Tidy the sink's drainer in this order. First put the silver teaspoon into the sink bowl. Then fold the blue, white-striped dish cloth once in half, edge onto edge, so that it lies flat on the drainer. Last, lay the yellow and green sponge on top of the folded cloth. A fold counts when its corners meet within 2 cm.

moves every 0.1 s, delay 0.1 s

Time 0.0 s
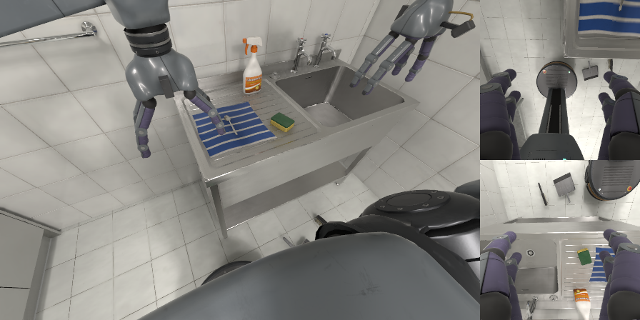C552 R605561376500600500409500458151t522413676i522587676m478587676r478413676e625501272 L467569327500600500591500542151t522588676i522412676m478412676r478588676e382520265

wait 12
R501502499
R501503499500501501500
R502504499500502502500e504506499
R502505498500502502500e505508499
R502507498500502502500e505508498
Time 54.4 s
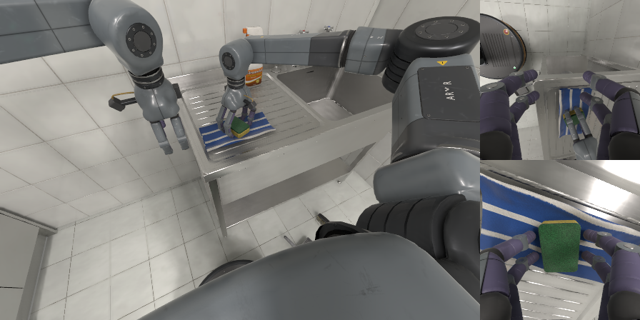C552 R497619391500600500428500431085t522447676i522552676m478552676r478448676e588533340 L452587345493599516461483590080t522550676i522451676m478451676r478549676e381514260

hold
Rt500501500
hold
R500498500
R500494500
R500486500
R501478499
R505470499
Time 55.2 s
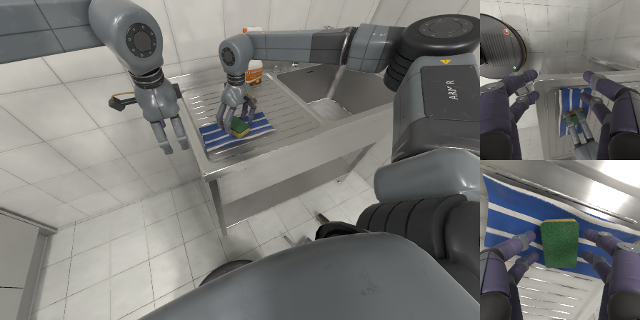C552 R497614391500600500428500431085t522448676i522552676m478552676r478448676e588533339 L452587345493599516461483590080t522550676i522451676m478451676r478549676e381514260

R510465499
R517462499
R524460499
R528461499
R527463499
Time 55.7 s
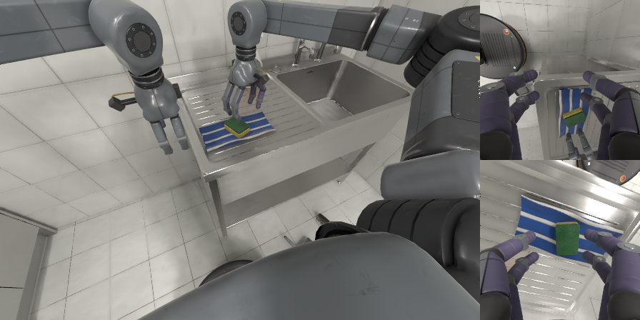C552 R506594391500600500428500431085t522448676i522552676m478552676r478448676e595529335 L452587345493599516461483590080t522550676i522451676m478451676r478549676e381514260

R520472499
R513483500e506494494
R506492500
hold
hold
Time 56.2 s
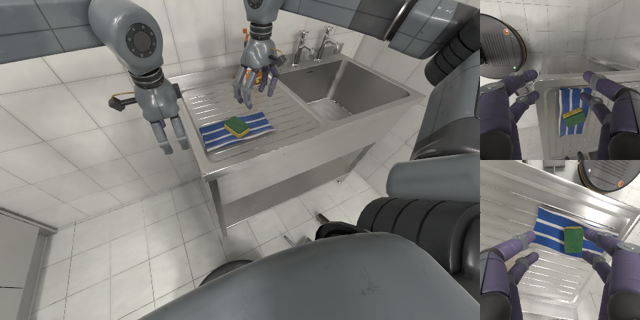C552 R515584391500600500428500431085t522448676i522552676m478552676r478448676e601527330 L451587345493599516461483590080t522550676i522451676m478451676r478549676e381514260

hold
hold
hold
hold
hold
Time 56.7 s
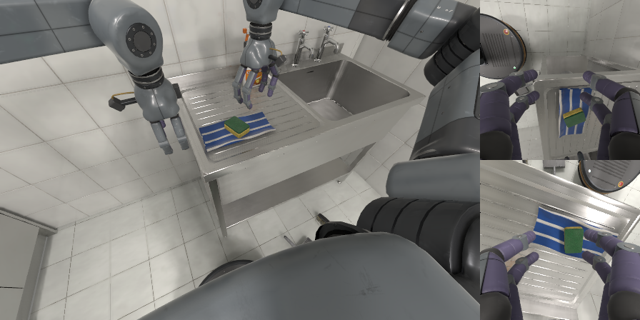C552 R514584391500600500428500431085t522448676i522552676m478552676r478448676e601527330 L452587345493599516461483590080t522550676i522451676m478451676r478549676e381514260

hold
hold
hold
hold
hold
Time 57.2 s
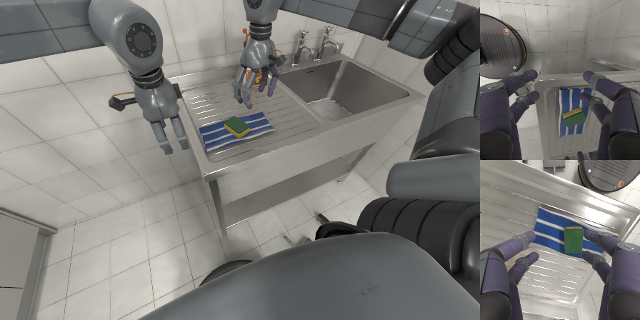C552 R514584391500600500428500431085t522448676i522552676m478552676r478448676e601527331 L452587345493599516461483590080t522550676i522451676m478451676r478549676e381514260

done
